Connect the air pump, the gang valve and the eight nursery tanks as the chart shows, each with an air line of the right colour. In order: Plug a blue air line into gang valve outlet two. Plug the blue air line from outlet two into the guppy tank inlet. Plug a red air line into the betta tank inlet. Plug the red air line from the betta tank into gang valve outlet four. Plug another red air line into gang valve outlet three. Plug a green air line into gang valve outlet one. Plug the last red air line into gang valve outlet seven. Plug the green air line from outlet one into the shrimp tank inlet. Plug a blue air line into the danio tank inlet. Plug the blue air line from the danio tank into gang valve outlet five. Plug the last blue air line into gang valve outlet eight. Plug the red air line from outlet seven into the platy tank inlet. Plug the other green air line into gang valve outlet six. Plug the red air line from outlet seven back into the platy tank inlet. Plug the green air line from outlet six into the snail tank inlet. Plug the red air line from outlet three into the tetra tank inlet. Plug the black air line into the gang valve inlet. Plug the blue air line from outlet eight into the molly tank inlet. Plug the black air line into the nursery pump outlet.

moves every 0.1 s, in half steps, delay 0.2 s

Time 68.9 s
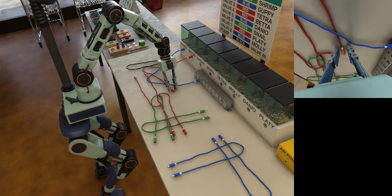C539 R516723550515594469590500543027e448597543

hold
R500500500
hold
hold
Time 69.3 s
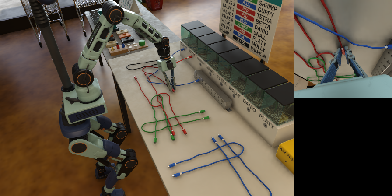C539 R516723550515594469590500543014e448597543

R500498500
R500490500
R500480500
R500466500
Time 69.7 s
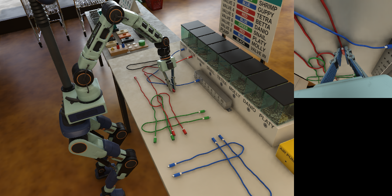C539 R516723550515594469590500543014e448597543

R500452500
R500446500e480482482
R500446500
R502448499
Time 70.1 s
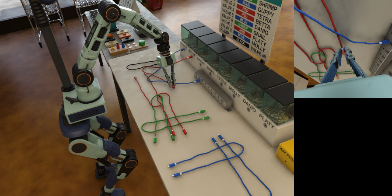C539 R516715550515594469590499543014e445594542

R500450500
R500468500
hold
hold
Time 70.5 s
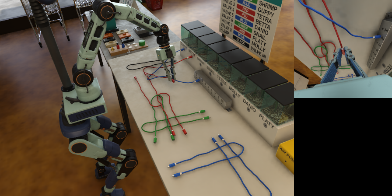C539 R515704550515594469590500543014e440591538

hold
R514486495500488500500
R529474492500474500500
R545468488501456502500
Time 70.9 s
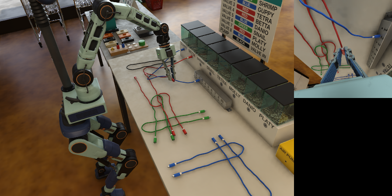C539 R516703550515594469590500544014e439590538

R560470484500438500500
R565480481500428500500
R562496480502426499500
R558514481502426499500
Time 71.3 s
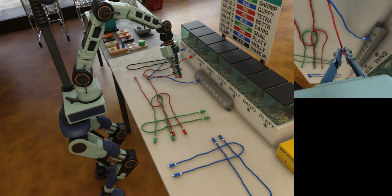C539 R527697547525594477567501574014e438589534

R554526483500426500500
R548540485500426500500e539526438
R545554488502426499500
R546566492502430499500
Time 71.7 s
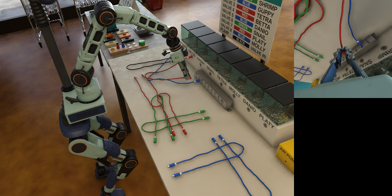C539 R539700543532594493518501598014e442591525

R548568498502440499500
R538556502500464497500
R524536503
R511516505
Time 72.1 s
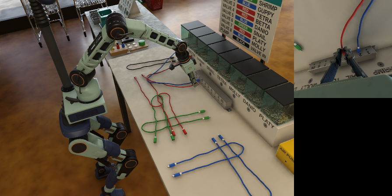C539 R549714541531594510471500596014e455602510

R504508502
hold
R500500500
hold
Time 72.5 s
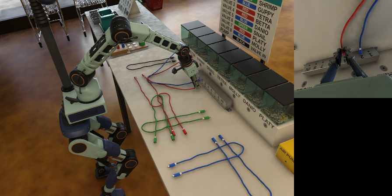C539 R551718542533594510470500595014e459606509

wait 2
R503502500
R507502500498498501500
R510504500
R510504500
R510504500
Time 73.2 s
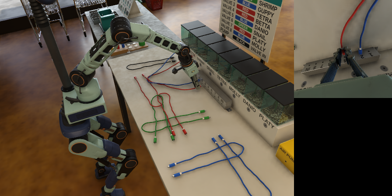C539 R552718542532594510469500595014e459606509

R510504500
R510504500
R510504500500498500500
R510504500
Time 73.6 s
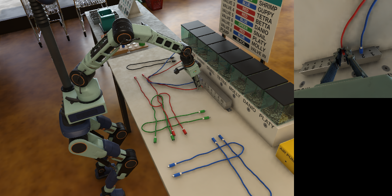C539 R554719542532594510469500595014e461608510

R511502502
R511500505
R511500505
R512500504500500500500
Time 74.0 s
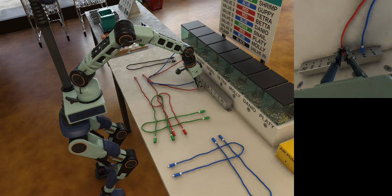C539 R557720542532594510468500595014e463610509

R513500505
R516500506
R519500506
R522498507
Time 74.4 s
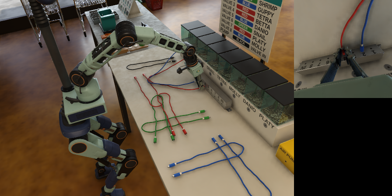C539 R558719543530595510468500595014e464612510

R523498508
R522498507
R523496508
R529496509
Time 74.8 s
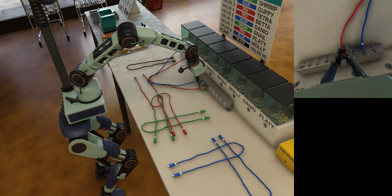C539 R559719543529595510468500595014e466613511

R503504500500500500500
hold
hold
hold
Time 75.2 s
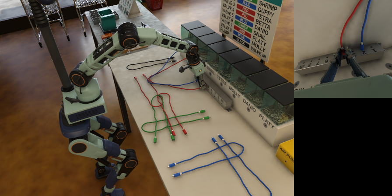C539 R560719544528596509468500595014e466614511

hold
R500502500
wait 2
R497502500500500500510
R497500500500500500508
hold
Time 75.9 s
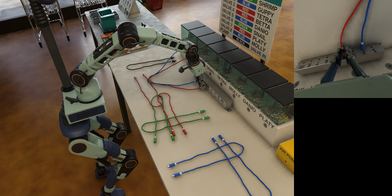C539 R560719544528595510468500595014e466614511

hold
R500498500
R492482499
R477460499500498500508
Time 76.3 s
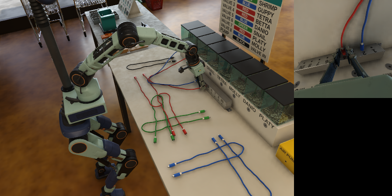C539 R559719543528595510468500595022e466613511

R453436509500486500500
R432426522500472500500
R419432538500460500500
R413446547500454500500
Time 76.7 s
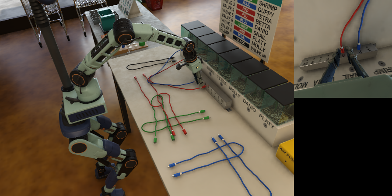C539 R554712544528595511464500593029e460607510

R411460554501450502500
R407470556501448502500e458476476
R409482558503444500500
R410488557503442500500
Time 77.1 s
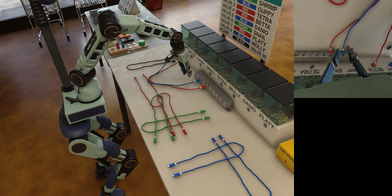C539 R536699554524595519436501577030e447596506

R410494557501442502500
R409498558501442502500
R410504559504442502500
R410508557504442502500
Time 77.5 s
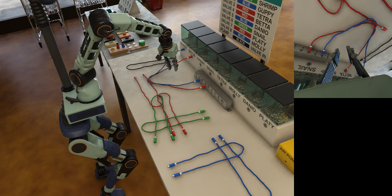C539 R516696566515595528410501544030e440593502

R410516557502444503500
R411522558501446502500
R411532558501448502500
R412542555501452502500e542526507
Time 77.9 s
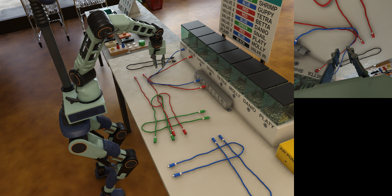C539 R497698579501594533400500503030e441594500

R418556554503458500500
R431566544503466500500
R459556525501480502500
R484538509
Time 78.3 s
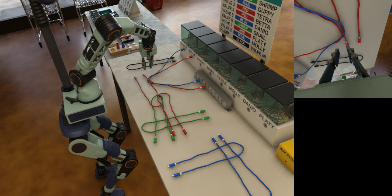C539 R479707591489594532405500467030e449599502

R497520502
R498508501500500500500
R500502500
hold
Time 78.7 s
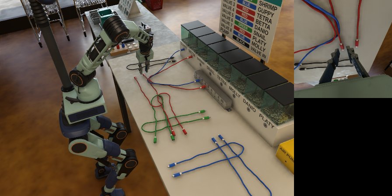C539 R473716595486594531409500459030e455603506

hold
R503508498500504500500
R505516497500506500500
R503522498
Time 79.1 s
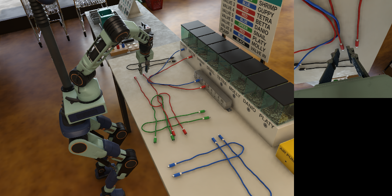C539 R473717595486594531409500459030e455603506

R502522499500502500500
R500522500
R498516501
R500510500
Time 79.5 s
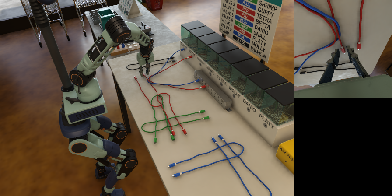C539 R474721594487594531408500462030e456604507

R502506499
hold
hold
R500502500500500500490
R500502500500500500490
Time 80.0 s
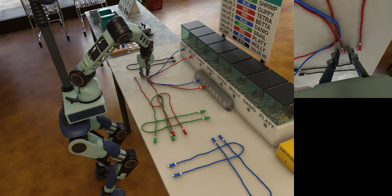C539 R474723595487594531408500462030e457605508

R499502498500500500490
R499502498500500500480
hold
R500500500
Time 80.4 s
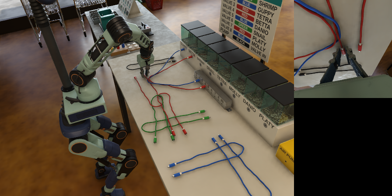C539 R474723595487594531408500462017e457605508

hold
hold
hold
R500492500
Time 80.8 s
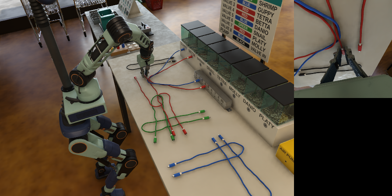C539 R474724594487594531408500462014e457605508

R500480500
R500464500
R500452500
R501446502
R501446502
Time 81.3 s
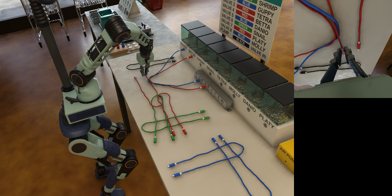C539 R474719594487594531408500462014e455603506

R501448502
R500450500
R500470500
R500490500
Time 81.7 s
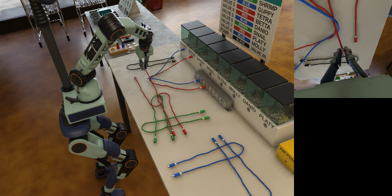C539 R474707594487594531408500462014e449599504

hold
hold
hold
R517494490500506500500
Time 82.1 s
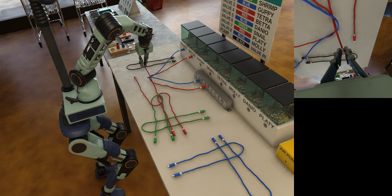C539 R474704594487594531408500462014e447598503

R535486477500514500500
R560476460501528502500
R578472447501540502500
R584476442500548500500
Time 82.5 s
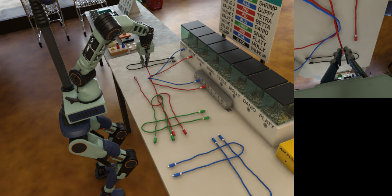C539 R477702592488594532406500466014e446597502

R585484444502554499500
R581490448502556499500e475486496
R579494446500558497500e479486505
R578498447499560498500
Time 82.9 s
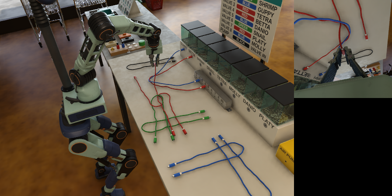C539 R494697580499593536400499501014e440595498

R577502450502560499500
R576506451502560499500
R576512448500560497500
R577518450498558497500
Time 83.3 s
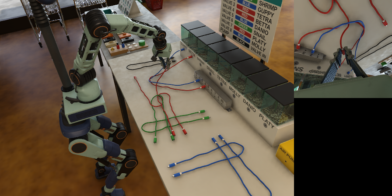C539 R512697569515593534410499544014e437592500

R578526452498556497500
R576538455500554497500
R576552458500552497500
R575564471499542498500
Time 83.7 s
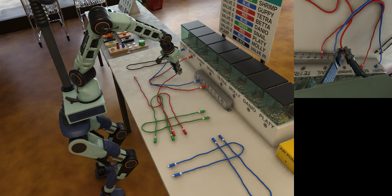C539 R528700557529593524438499578014e440592506

R568570486498532497500
R547558496498520497500
R526536501
R511516502
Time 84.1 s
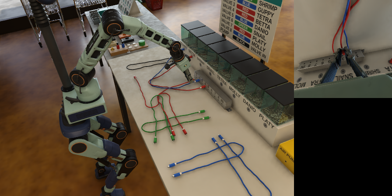C539 R545713550536592514466499594014e452599514

R504508502
R501502502
hold
R500502500
